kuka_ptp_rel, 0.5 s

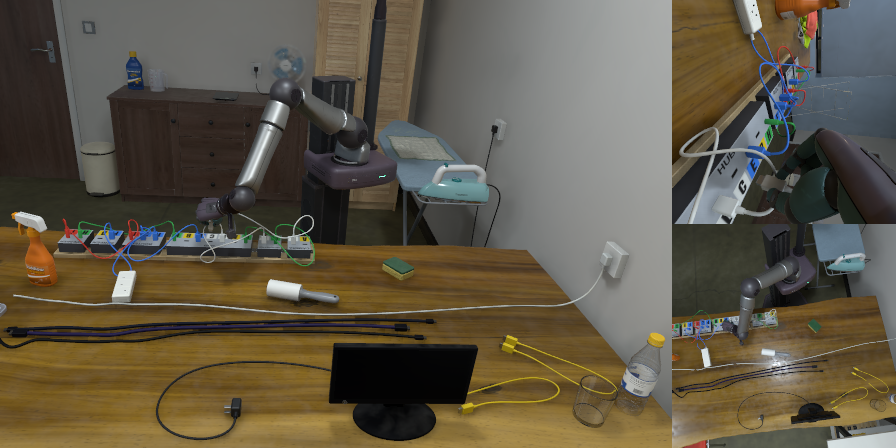R joints 76 62 9 83 102 -68 -98, 62 -530 878, -66 29 -69, -42 -91 2, 4, tips 18 33 125, 16 59 125, 7 45 63, -10 43 56, -22 42 51. Torso joints 734. Base. Camera 1583 -970 1647, -77 47 -43, 49 87 7

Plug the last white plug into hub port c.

PTP_REL {A1 0.04, A2 2.15, A3 -0.33, A4 -1.54, A5 -0.11, A6 0.38, A7 0.23}
GRIP(0.0)
SET_thumb({thumb_x -3.1, thumb_y -10.3, thumb_z 3.4})
SET_index({index_x -1.7, index_y 9.4, index_z 4.5})
